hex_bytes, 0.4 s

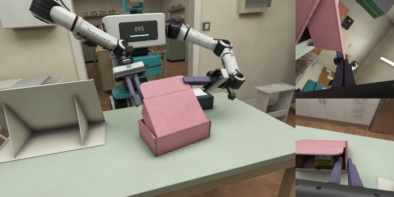R -49 273 636, 28 75 -59, -94 9 -33, 16. L 144 219 710, -95 -15 -27, 29 -70 -65, 2. Base. Camera 1230, -3 38 93, 100 7 0

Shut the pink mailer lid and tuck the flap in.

9C399662892A68D492DFE81D7637FC8D07F1BDDFF9800800800
